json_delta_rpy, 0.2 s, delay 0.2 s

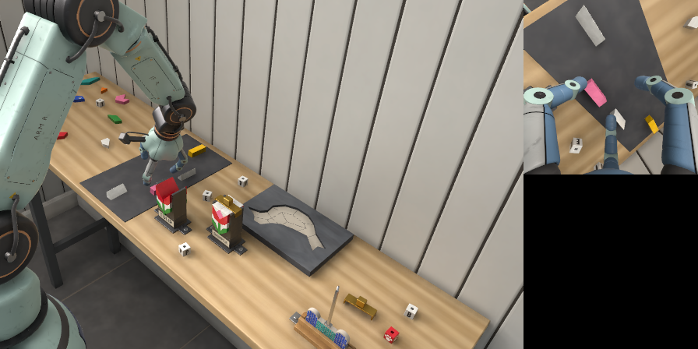R 426 175 66, 2 37 -93, 89 42 19, 74, tips 0 -45 146, 40 22 147, -38 23 147. Base. Camera -158 -640 820, 62 50 -61, 67 -74 8

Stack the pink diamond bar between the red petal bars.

{"arm": {"position": {"x": 0.4, "y": 0.0, "z": -12.5}}}
